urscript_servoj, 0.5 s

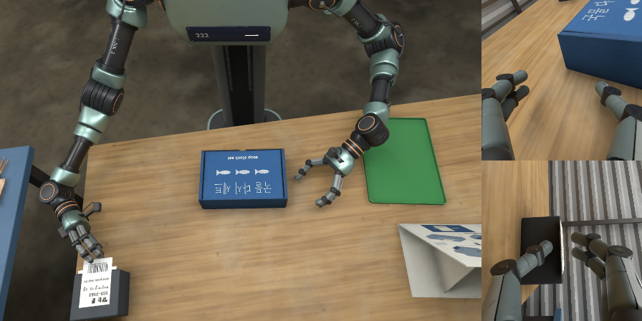R joints 33 26 41 118 -65 -104, 700 -331 76, 72 70 -1, 1 0 100, 24, tips 0 -21 145, 12 20 146, -12 21 146. L joints -16 46 113 91 -42 17, 481 241 51, 57 -68 -45, -82 -51 -26, 90, tips 0 55 145, 12 -53 146, -12 -53 147. Torso joints 651. Base. Camera 823 103 922, -44 -7 -90, -5 100 -5
servoj([0.5729, 0.4587, 0.7094, 2.0586, -1.1309, -1.8099]) # right
rq_move(206) # right
set_thumb([0.000, -0.021, 0.145]) # right
set_index([0.012, 0.020, 0.146]) # right
set_middle([-0.012, 0.021, 0.146]) # right
servoj([-0.2853, 0.8073, 1.9719, 1.5939, -0.7315, 0.3007]) # left
rq_move(72) # left
set_thumb([0.000, 0.055, 0.145]) # left
set_index([0.012, -0.053, 0.146]) # left
set_middle([-0.012, -0.053, 0.147]) # left
set_torso([0.651])
set_base([0.000, 0.000, 0.0000])

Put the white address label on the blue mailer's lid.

servoj([0.6769, 0.4286, 0.5462, 2.0403, -1.1668, -1.8805]) # right
rq_move(207) # right
set_middle([-0.012, 0.020, 0.146]) # right
servoj([-0.2863, 0.8083, 1.9724, 1.5954, -0.7305, 0.2998]) # left
set_thumb([0.000, 0.054, 0.145]) # left
set_middle([-0.012, -0.053, 0.146]) # left
set_base([0.000, 0.000, -0.0001])
